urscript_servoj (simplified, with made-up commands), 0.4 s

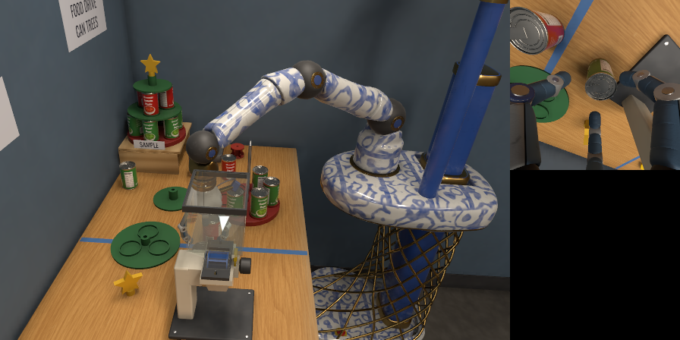R joints -25 59 20 58 -19 66 -54, 566 339 127, 0 -1 -100, -12 99 -1, 70, tips 0 -42 147, 37 21 146, -37 21 147. Torso joints 574. Base. Camera 447 1103 797, 0 -85 -53, -100 -3 5
servoj([-0.4317, 1.0267, 0.3426, 1.0123, -0.3248, 1.1574, -0.9418])
rq_move(130)
set_thumb([0.000, -0.042, 0.147])
set_index([0.037, 0.021, 0.146])
set_middle([-0.037, 0.021, 0.147])
set_torso([0.574])
set_base([0.000, 0.000, 0.0000])

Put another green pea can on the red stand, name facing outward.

servoj([-0.4676, 1.0779, 0.3437, 0.9131, -0.3335, 1.1925, -0.9560])
set_base([0.000, 0.000, 0.0001])
